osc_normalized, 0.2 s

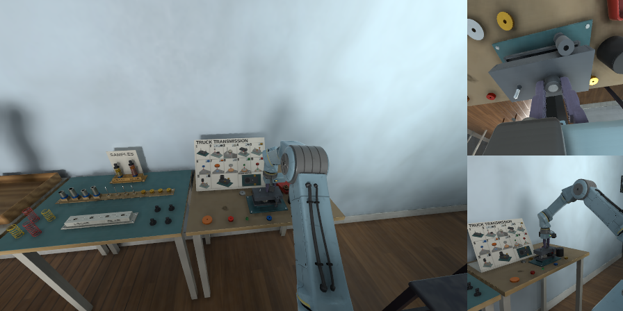R 660 -75 901, 0 0 -100, 1 -100 0, 22. Camera 30 174 1487, 86 -10 -51, -11 -99 0

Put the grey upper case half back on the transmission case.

[0.000, 0.000, -0.023, 0.000, 0.000, 0.000, 1.00]
